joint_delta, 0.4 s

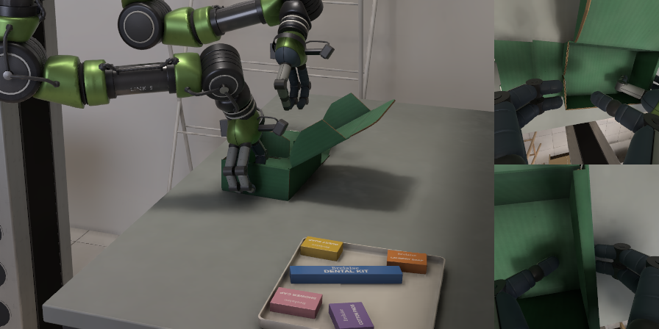R joints -19 -13 107 26 -71 111, 408 -85 8, 16 -14 -98, -17 -98 11, 41, tips 0 -30 129, 12 28 131, -12 28 131. L joints 0 -3 110 55 -103 94, 444 101 111, 8 -24 -97, -16 -96 22, 33, tips 0 26 129, 12 -25 130, -12 -24 131. Torso joints 718. Base. Camera 702 -1410 558, -21 91 -35, 97 23 2

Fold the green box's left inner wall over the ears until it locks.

R493503485488505506512t500487505i500501500m500499500 L533518521524451522501t500500500i500500500m500499500
